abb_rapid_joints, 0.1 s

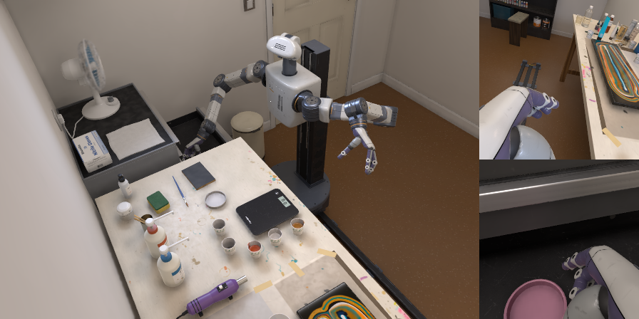R joints 40 54 -71 100 8 -37 121, 593 -212 52, 31 56 -76, 87 -49 0, 72, tips 15 -12 123, 16 106 124, 6 44 74, -10 40 66, -21 39 60. L joints 85 129 -46 112 70 -86 106, 239 699 556, 72 20 -67, 32 -94 7, 96, tips 15 12 123, 21 -106 124, 4 -106 125, -13 -107 122, -28 -104 102. Torso joints 532. Base. Camera 1068 1467 1614, -31 -67 -68, -87 49 -8
T_ROB_R: MoveAbsJ [39.7,53.6,-71.2,99.7,8.5,-36.7,120.6], vmax, fine, tool0;
T_ROB_R: g_MoveTo 72.1;
T_ROB_R: Set_thumb [15.4,-12.4,123.0];
T_ROB_R: Set_index [15.6,105.6,123.7];
T_ROB_R: Set_middle [6.4,43.8,74.0];
T_ROB_R: Set_ring [-9.7,39.9,66.0];
T_ROB_R: Set_little [-21.1,38.9,59.8];
T_ROB_L: MoveAbsJ [84.5,128.7,-45.9,111.7,69.7,-85.6,106.3], vmax, fine, tool0;
T_ROB_L: g_MoveTo 96.0;
T_ROB_L: Set_thumb [15.0,12.0,123.1];
T_ROB_L: Set_index [21.1,-105.7,124.2];
T_ROB_L: Set_middle [4.0,-106.2,125.3];
T_ROB_L: Set_ring [-12.6,-106.9,121.5];
T_ROB_L: Set_little [-28.2,-104.4,102.2];
Set_torso [531.9];
Set_base [0.0,0.0,0.0];

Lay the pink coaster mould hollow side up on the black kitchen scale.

T_ROB_R: MoveAbsJ [39.3,51.0,-70.9,97.6,7.3,-37.2,120.7], vmax, fine, tool0;
T_ROB_R: g_MoveTo 71.8;
T_ROB_R: Set_thumb [15.5,-12.4,123.0];
T_ROB_R: Set_index [15.5,105.5,123.7];
T_ROB_R: Set_middle [6.4,43.8,74.1];
T_ROB_R: Set_ring [-9.8,39.9,65.8];
T_ROB_R: Set_little [-20.8,38.8,59.9];
T_ROB_L: MoveAbsJ [84.6,128.8,-45.9,111.7,69.7,-85.6,106.2], vmax, fine, tool0;
